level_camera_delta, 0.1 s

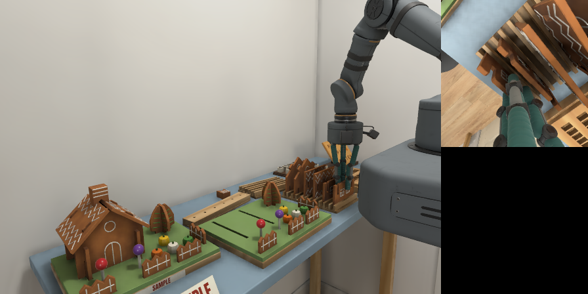R 376 312 898, 0 100 -1, -67 1 74, 17. Base. Camera 381, -1 19 98, 100 4 0

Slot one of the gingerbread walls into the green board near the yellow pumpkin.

R500500500500500500491
